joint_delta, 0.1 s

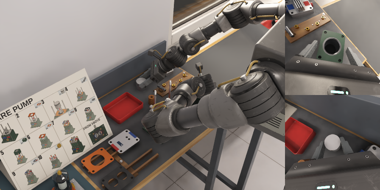R joints 65 20 -109 67 -9 -17 -89, 682 -87 40, 58 41 -70, 58 -82 0, 49. L joints 45 4 -89 93 -22 -48 -112, 427 -170 74, 37 -60 -71, -85 -53 0, 94. Torso joints 851. Camera -101 934 1128, 45 -59 -67, -79 -61 0

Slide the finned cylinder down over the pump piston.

R500499500498499500500490 L495497485477529516482500
